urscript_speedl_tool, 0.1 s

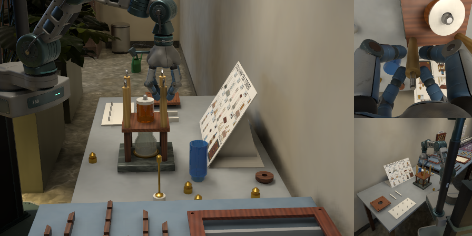R -40 477 1488, 0 100 0, 73 0 68, 34, tips 0 -28 157, 26 0 157, 0 26 157, -27 0 157. Base. Camera 1459, 0 35 94, 100 0 0

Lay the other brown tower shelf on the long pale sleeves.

speedl(in_tool([0.001, 0.000, -0.094, 0.00, 0.00, 0.00]), a=5)
rq_move(190)
set_thumb([0.000, 0.000, 0.000])
set_index([0.000, 0.000, 0.000])
set_middle([0.000, 0.000, 0.000])
set_ring([0.000, 0.000, 0.000])
set_base([0.000, 0.000, 0.00])
